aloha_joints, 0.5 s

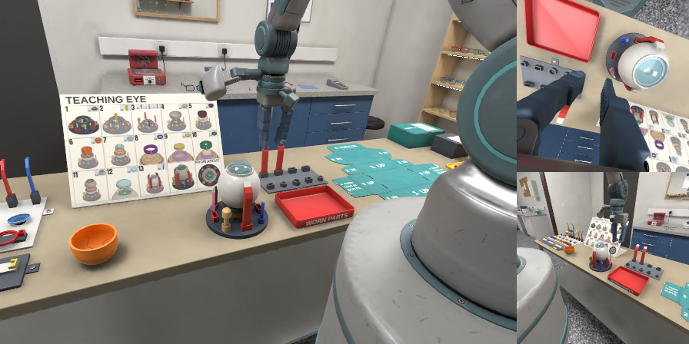R joints 0 38 107 0 35 1, 563 4 196, 0 0 -100, 1 100 0, 30. Torso joints 370. Base. Camera -77 342 481, 79 -40 -46, -41 -91 8
[-0.008, 0.668, 1.864, -0.002, 0.606, 0.022, 0.33, 0.370, 0.000, 0.000, 0.000]

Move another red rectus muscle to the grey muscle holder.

[-0.186, 0.537, 2.127, -0.004, 0.476, 0.202, 0.33, 0.370, 0.000, 0.000, 0.000]
